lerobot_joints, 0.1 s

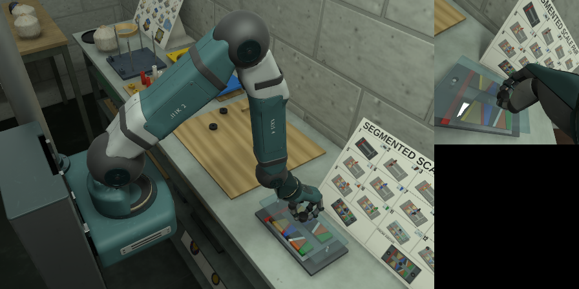R joints 18 42 130 -30 -2, 494 -126 83, -1 -2 -100, 96 -28 0, 18, tips 14 29 124, 24 61 125, 5 63 125. Torso joints 789. Base. Camera -55 -600 939, 38 65 -65, 86 -52 -2
{"j1.pos": 17.9, "j2.pos": 42.3, "j3.pos": 130.4, "j4.pos": -29.7, "j5.pos": -2.3, "grip.pos": 19, "thumb_x.pos": 14.4, "thumb_y.pos": 29.2, "thumb_z.pos": 123.8, "index_x.pos": 24.1, "index_y.pos": 61.4, "index_z.pos": 124.8, "middle_x.pos": 5.0, "middle_y.pos": 63.0, "middle_z.pos": 125.1, "t1.pos": 789.0, "forward.pos": 0.0, "left.pos": 0.0, "turn_left.pos": 0.0}

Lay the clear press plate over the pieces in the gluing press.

{"j1.pos": 17.9, "j2.pos": 43.0, "j3.pos": 130.2, "j4.pos": -30.2, "j5.pos": -2.3, "grip.pos": 3, "thumb_x.pos": 16.4, "thumb_y.pos": 55.1, "thumb_z.pos": 113.9, "index_x.pos": 21.4, "index_y.pos": 48.2, "index_z.pos": 119.8, "middle_x.pos": 5.2, "middle_y.pos": 49.3, "middle_z.pos": 119.0, "t1.pos": 789.1, "forward.pos": 0.1, "left.pos": 0.0, "turn_left.pos": 0.0}
